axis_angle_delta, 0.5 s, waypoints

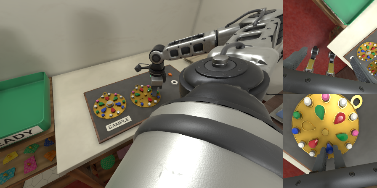R 245 -487 817, 0 0 -100, 50 -87 0, 18. L 463 -13 1089, 0 0 -100, 0 -100 0, 110. Base. Head -60 45. Camera 81 -70 1250, 35 -61 -71, -87 -50 0

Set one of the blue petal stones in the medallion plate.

right position: 0.0 0.0 -0.8; rotation: -0.86 -0.38 -0.35 0.2; gripper: 3.3
left position: 0.0 0.0 0.0
base: 0.0 0.0 0.0
head: 0.1 0.0
